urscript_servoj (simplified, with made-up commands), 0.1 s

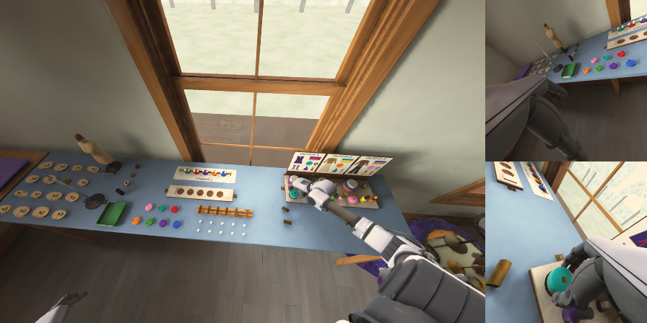R joints -20 41 89 42 -33 0, 365 -524 48, -1 0 -100, 100 -2 -1, 44, tips 15 16 125, 23 75 125, 5 75 126, -12 43 55, -28 40 51. L joints -13 43 124 28 -68 24, 430 400 239, 0 0 -100, -100 0 0, 96, tips 15 12 123, 26 -105 124, 5 -106 125, -16 -106 122, -40 -102 103. Torso joints 584. Base. Camera 219 -43 908, 47 -35 -81, -59 -81 0
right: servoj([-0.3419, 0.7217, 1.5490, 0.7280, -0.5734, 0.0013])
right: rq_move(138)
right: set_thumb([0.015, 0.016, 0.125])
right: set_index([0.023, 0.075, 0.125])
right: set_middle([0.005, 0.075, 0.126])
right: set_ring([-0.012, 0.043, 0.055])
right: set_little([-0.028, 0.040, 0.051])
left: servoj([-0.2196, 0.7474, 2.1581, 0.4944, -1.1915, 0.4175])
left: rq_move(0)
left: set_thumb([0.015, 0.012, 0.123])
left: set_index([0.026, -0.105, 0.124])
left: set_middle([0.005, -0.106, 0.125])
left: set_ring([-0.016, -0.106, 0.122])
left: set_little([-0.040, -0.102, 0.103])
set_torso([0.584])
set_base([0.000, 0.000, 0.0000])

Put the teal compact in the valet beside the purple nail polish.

right: servoj([-0.3411, 0.7161, 1.5472, 0.7202, -0.5693, 0.0011])
right: rq_move(177)
right: set_thumb([0.016, 0.028, 0.123])
right: set_index([0.022, 0.068, 0.124])
right: set_middle([0.005, 0.068, 0.124])
right: set_little([-0.028, 0.041, 0.051])
set_base([0.000, 0.000, 0.0001])
